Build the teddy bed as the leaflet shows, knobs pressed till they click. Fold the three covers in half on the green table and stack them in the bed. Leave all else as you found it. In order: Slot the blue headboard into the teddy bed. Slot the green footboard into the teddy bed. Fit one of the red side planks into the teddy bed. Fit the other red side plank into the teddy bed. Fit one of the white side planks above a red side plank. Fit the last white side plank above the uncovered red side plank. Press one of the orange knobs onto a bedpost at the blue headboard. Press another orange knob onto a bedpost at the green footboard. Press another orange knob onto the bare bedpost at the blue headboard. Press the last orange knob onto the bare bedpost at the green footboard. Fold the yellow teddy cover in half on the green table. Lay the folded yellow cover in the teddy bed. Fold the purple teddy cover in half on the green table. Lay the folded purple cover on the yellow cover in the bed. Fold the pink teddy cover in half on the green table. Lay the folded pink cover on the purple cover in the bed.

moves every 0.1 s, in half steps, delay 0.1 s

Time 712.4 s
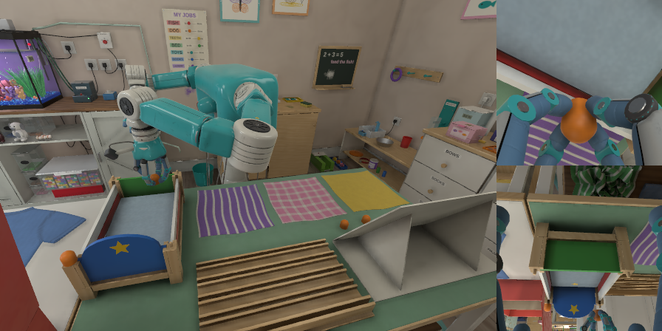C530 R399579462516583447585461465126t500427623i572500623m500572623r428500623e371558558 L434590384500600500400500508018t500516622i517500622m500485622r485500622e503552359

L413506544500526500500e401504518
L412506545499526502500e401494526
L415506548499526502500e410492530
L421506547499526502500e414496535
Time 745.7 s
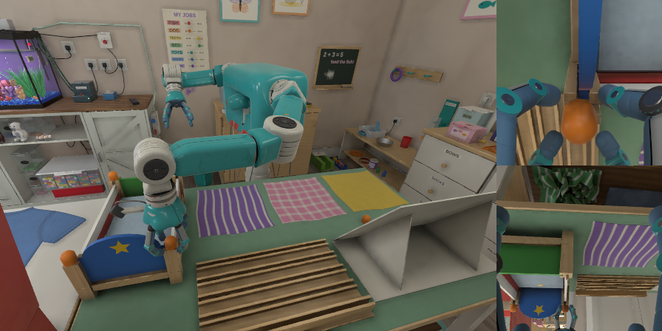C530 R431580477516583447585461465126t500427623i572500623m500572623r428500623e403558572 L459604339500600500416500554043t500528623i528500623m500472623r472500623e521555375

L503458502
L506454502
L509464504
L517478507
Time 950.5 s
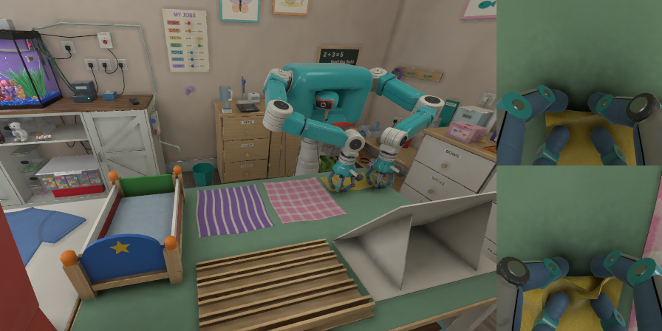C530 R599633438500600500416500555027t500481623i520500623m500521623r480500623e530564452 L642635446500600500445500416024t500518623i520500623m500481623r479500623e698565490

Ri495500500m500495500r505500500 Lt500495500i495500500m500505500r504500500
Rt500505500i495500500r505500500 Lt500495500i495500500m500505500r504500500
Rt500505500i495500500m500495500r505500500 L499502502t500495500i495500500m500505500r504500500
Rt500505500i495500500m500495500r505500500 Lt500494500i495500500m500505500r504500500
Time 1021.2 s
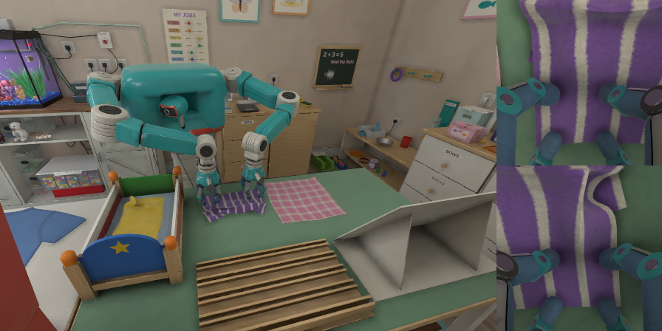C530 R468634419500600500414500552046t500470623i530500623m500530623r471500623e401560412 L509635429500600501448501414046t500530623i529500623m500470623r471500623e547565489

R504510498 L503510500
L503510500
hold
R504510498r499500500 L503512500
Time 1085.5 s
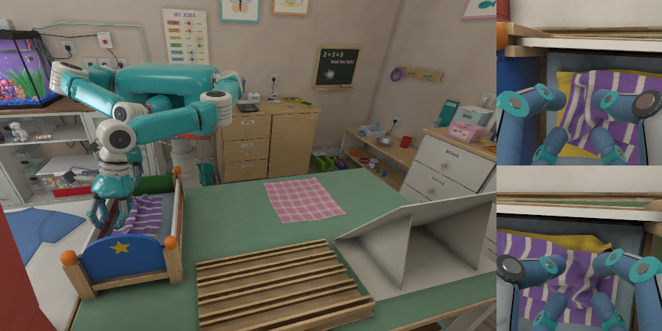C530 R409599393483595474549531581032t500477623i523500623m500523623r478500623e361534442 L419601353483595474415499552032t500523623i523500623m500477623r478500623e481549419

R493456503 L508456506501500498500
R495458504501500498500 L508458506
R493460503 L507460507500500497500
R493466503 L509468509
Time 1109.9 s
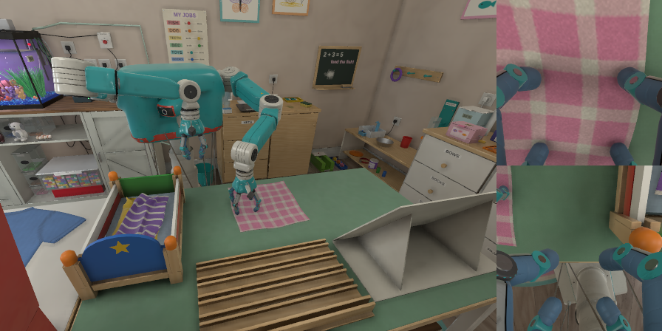C530 R456592428503599490415508552046t500470623i529500623m500530623r470500623e391527408 L500636411501600501448502415080t500546623i546500623m500453623r453500623e528566476

L480506493
L485506494
L491506496t500499501r498500500
L495508497
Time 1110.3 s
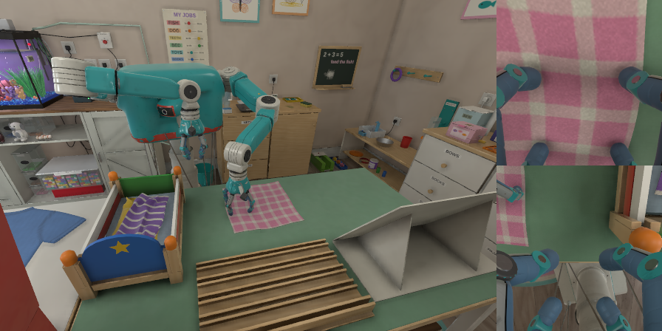C530 R456592428503599490415508552046t500470623i529500623m500530623r470500623e391527408 L495636410501600501448502415081t500547622i546500623m500453623r453500623e525566474

hold
hold
R508508499500500503500 L502498501t500498500i498500500m500502500r501500500
R513512499 L503488502t500489500i489500500m500511500r511500500
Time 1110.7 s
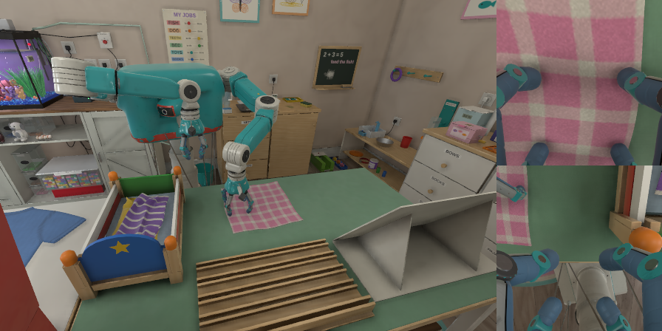C530 R456591428503599490415508552046t500470623i529500623m500530623r470500623e391527408 L494636410501600501448502415080t500546623i546500623m500453623r452500623e524566474

R517516500502500501500 L507476500t500488500i488500500m500512500r512500500
R522520501503500500500 L509468504t500488500i488500500m500512500r512500500
R526526501504500501500 L516470509t500494500i495500500r511500500
R529528501 L521474512t500495500i495500500m500505500r505500500
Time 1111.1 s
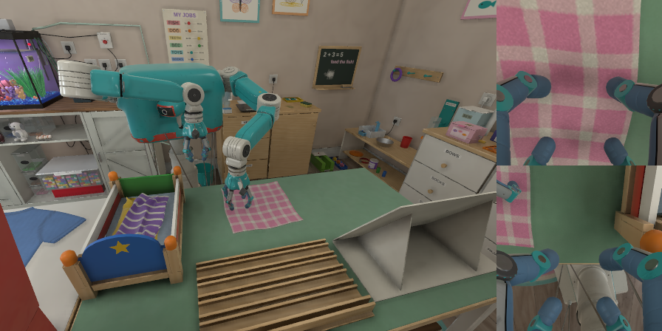C530 R458594429502600491415507552046t500470623i529500623m500530623r470500623e394530409 L495631410502600501448502415058t500535624i536500623m500464623r462500623e527563474

R530528502503498502500 L525476517i495500500m500505500r505500500
R530528502 L528478522t500495499i494500499m500505499r504500499
R532528503502500501500 L533482526t500499500i497500500m500502500r503500500
R533526501 L536484528i499500500
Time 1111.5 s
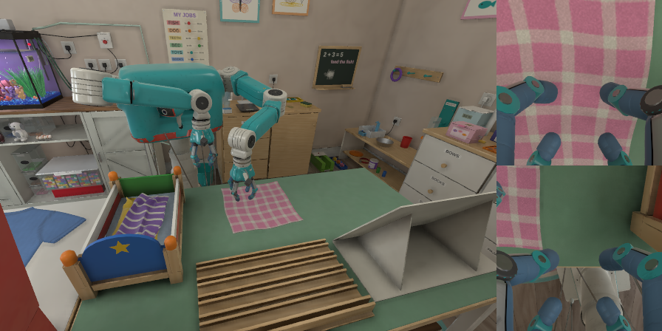C530 R464600429501600493414504551046t500470623i529500623m500530623r470500623e399534411 L500624414502600501448501415047t500530623i530500623m500470623r469500623e533560478

R532526500503500500500 L540486533499500502500t500501500
R532528500504500501500 L542486534
R532528500 L543488536
R533526501502500501500 L545490537
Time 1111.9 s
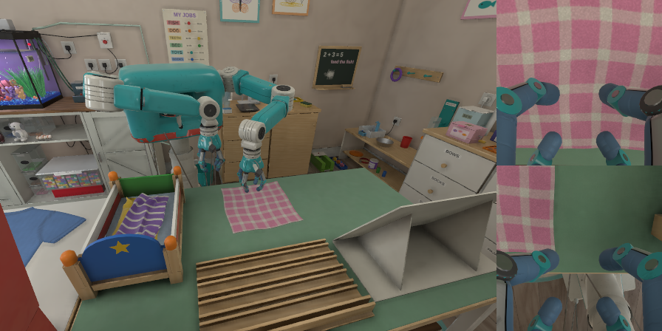C530 R470605430500600496414503552046t500470623i529500623m500530623r470500623e405539413 L508620421501600500448500415046t500529623i529500623m500470623r471500623e542557485

R532526503502500501500 L543494536
R532526503502500501500 L543496536
R534526500502500501500 L542498534500500503500
R534526500503500500500 L541502532
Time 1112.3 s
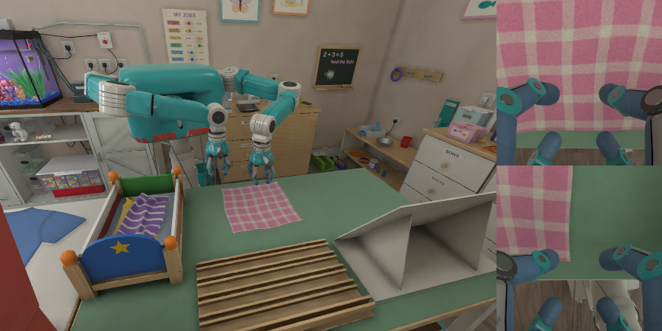C530 R476611431499600497414501552046t500470623i529500623m500530623r470500623e410543417 L517618430501600500448501415046t500530623i529500623m500470623r471500623e550555494

R533526501503500500500 L541506532
R533524501502500501500 L540508530
R532522500502500501500 L535512527
R529520501 L533514523
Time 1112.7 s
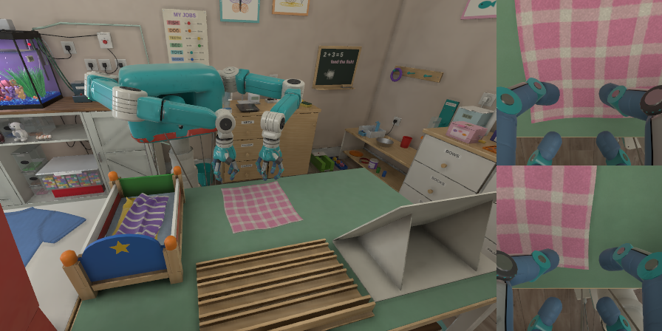C530 R483616432499600499414500552046t500470623i529500623m500530623r470500623e416548422 L525618437500600500448500415046t500530623i529500623m500470623r471500623e555554503

R523516499 L526512516
R518512498 L516510512
L511506505
R507504497502500501500
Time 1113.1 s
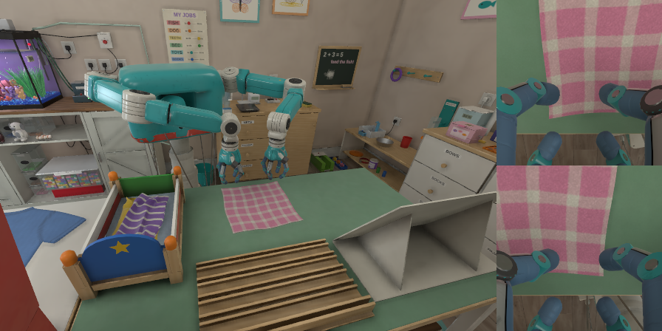C530 R487619432499600499414499552046t500470623i529500623m500530623r470500623e420551426 L530620441500600500448500415046t500530623i529500623m500470623r471500623e557554508

hold
hold
R506506499 L501506498
R506510499 L501510498
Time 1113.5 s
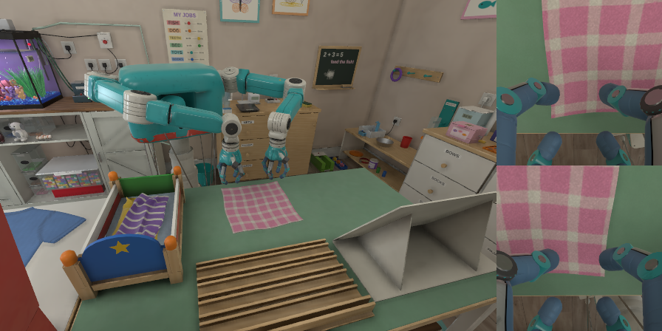C530 R487619432499600500414499552046t500470623i529500623m500530623r470500623e420551427 L531620441500600500448500415046t500530623i529500623m500470623r471500623e558554508

R506514499 L503516500
R507518497 L504518501
R506522499 L502522501
R506524499498500499500 L502524501
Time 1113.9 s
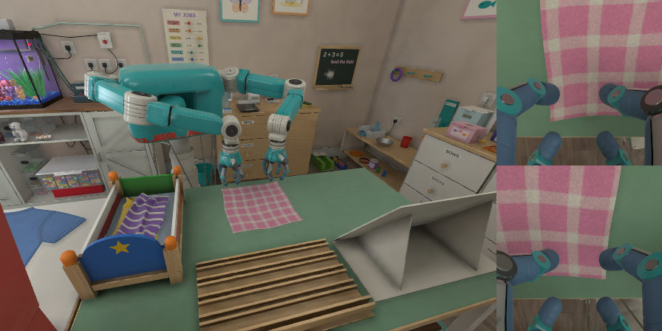C530 R487621432499600500414499552046t500470623i529500623m500530623r470500623e420553427 L531623442501600500448500415046t500530623i529500623m500470623r471500623e557555508

R504524501 L503524500
R504524501 L503524500
R506526499 L503524500
R506526499 L502524501502498501500
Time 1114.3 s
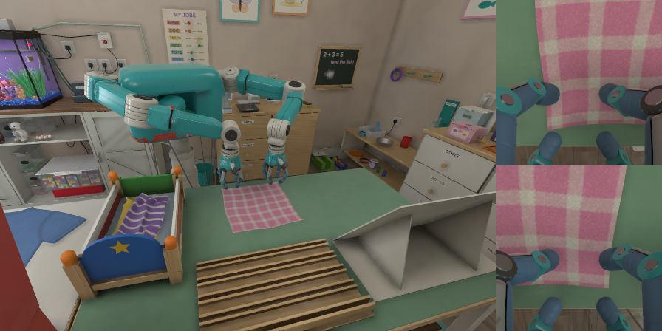C530 R487626433499600500415500552046t500470623i529500623m500530623r470500623e420555427 L530627442500600500448500415046t500530623i529500623m500470623r471500623e557558508

R506524499 L502526501
R504524498 L503526500
R504522498 L503522500
R506520499 L503518500
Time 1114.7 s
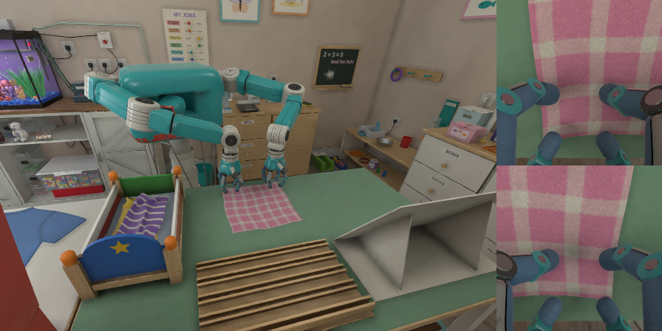C530 R487630433499600500414500552046t500470623i529500623m500530623r470500623e420558428 L530632442500600501449501414046t500530623i529500623m500470623r471500623e556560507

R506516499 L503516500
R506512499 L503512500
L503508500
R506504499
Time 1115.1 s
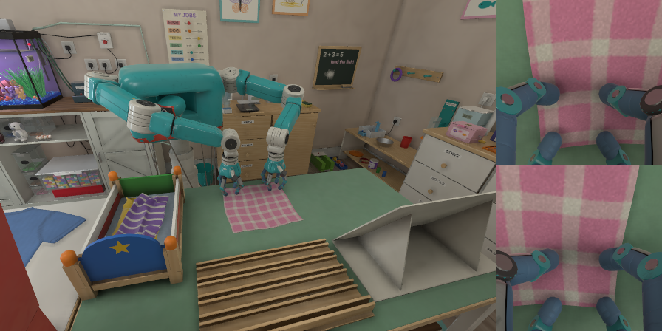C530 R487633433499600500414500552046t500470623i529500623m500530623r470500623e421560429 L530635442500600501449501414046t500530623i529500623m500470623r471500623e556562507

hold
hold
hold
R507506497 L503504500
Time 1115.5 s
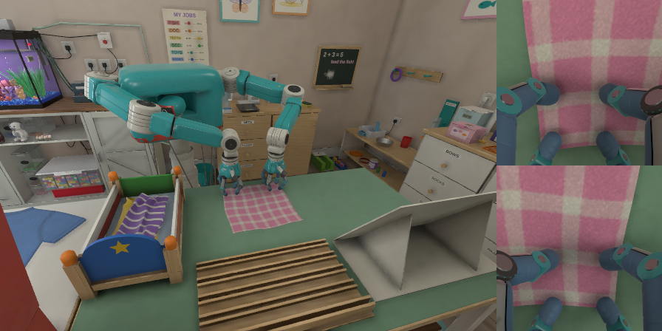C530 R487633433499600500414500552046t500470623i529500623m500530623r470500623e421560429 L530635443500600501449501414046t500530623i529500623m500470623r471500623e556562507

R507508497 L503508500
R506510499 L503510500
R504510498 L502510497
R505510496 L502510497
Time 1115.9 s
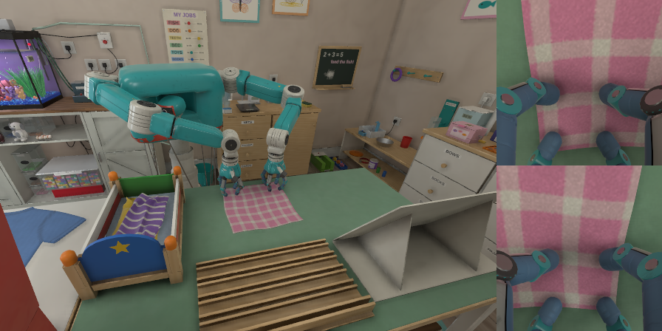C530 R487634433499600500414500552046t500470623i529500623m500530623r470500623e421560429 L530636443500600501449501414046t500530623i529500623m500470623r471500623e556562507

R505512496 L503512500
R507510497500500500500 L503510500m500501500
Li501500500r499500500
hold
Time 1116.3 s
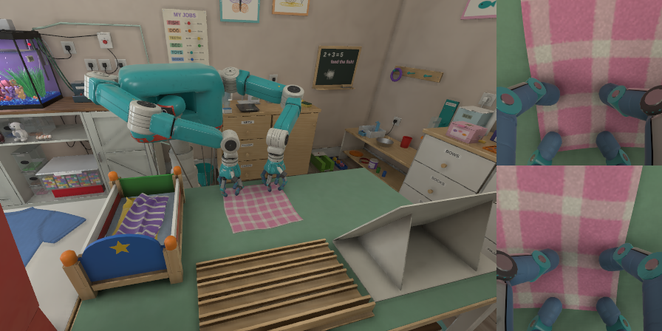C530 R487634433500600500415500552046t500470623i529500623m500529623r471500623e421561429 L530636443500600500449501414046t500530623i529500623m500470623r471500623e556562507

hold
Rr500500501
Ri500500501
hold
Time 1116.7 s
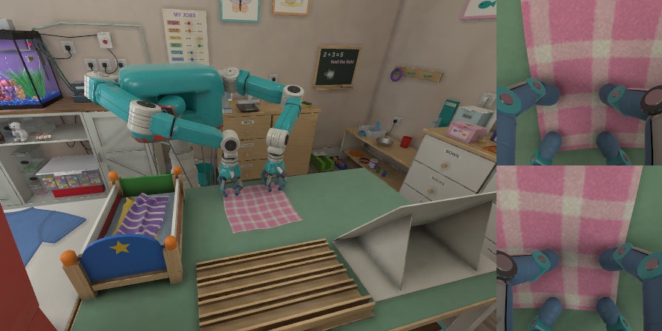C530 R487634433500600500415500552046t500470623i529500623m500529623r471500623e421561429 L530636443500600501449501414046t500530623i529500623m500470623r471500623e556562507

hold
Li501500501r499500501
L503512500
Rr499500501
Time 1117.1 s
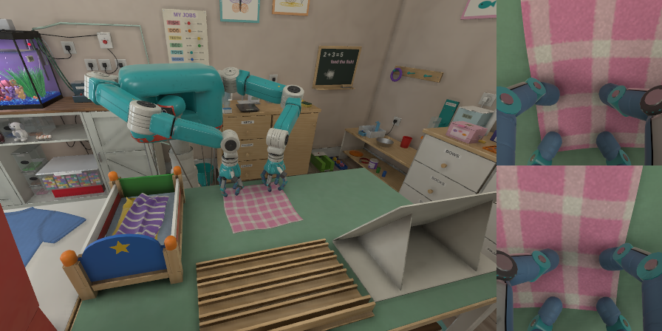C530 R487634433500600500415500552046t500470623i530500623m500529623r471500623e421561429 L530636443500600501449501414046t500530623i529500623m500470623r471500623e556562507

R505508496m500501501 L503510500m500501500
Rt500504500i495500500m500496500r505500500 Lt500495500i495500500m500505500r504500500
R508508496i494500500m500495500 L501510498r505500500
R510510497m500495500r506500500 Lt500495500i495500500m500505500
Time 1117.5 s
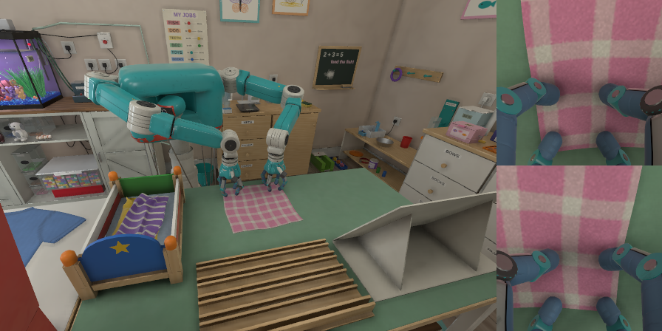C530 R487634433500600500414500552045t500471623i529500623m500529623r471500623e421560429 L530636442500600501449501414044t500529623i529500623m500471623r471500623e556562507

Rt500504500i494500500m500495500r506500500 L501510498t500495500i495500500m500505500r505500500
R508508499t500504500i495500500m500495500r505500500 L501510498t500495500i495500500m500505500r505500500
Rt500504500i495500500m500495500r506500500 L501510498t500495500i495500500m500505500r505500500
R510508497t500504501i495500500m500495500r506500500 L501510498t500495500i495500500m500505500r505500500
